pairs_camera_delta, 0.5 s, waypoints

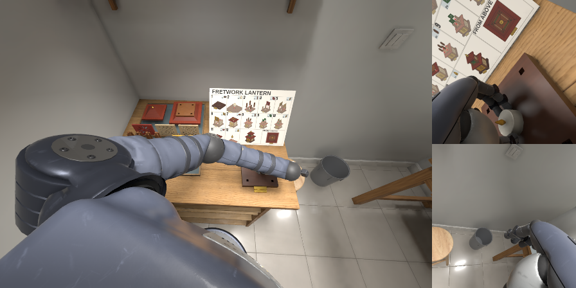R 513 3 282, 0 56 83, 57 -68 46, 96, tips 15 -12 123, 21 106 124, 4 106 125, -13 107 122, -28 104 102. L 216 117 794, -34 53 77, -1 82 -57, 31, tips 15 -23 124, 24 -69 125, 6 -69 125, -10 -42 58, -21 -41 53. Base. Head 35 56. Camera 767, 0 -56 -83

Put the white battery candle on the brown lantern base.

R: position x=+0 y=-1 z=+0 thumb thumb_x=+0 thumb_y=+0 thumb_z=+0 | L: position x=+0 y=+0 z=+1 rotation rx=+0.0 ry=+0.1 rz=-0.4 grip=+17 thumb thumb_x=+0 thumb_y=+8 thumb_z=+0 index index_x=+0 index_y=-10 index_z=+0 middle middle_x=+0 middle_y=-10 middle_z=+0 ring ring_x=+0 ring_y=+1 ring_z=+2 little little_x=+0 little_y=+0 little_z=+0 | base forward=+0 left=+0 turn_left=+0.0 | head pan=-0.2 tilt=+0.0
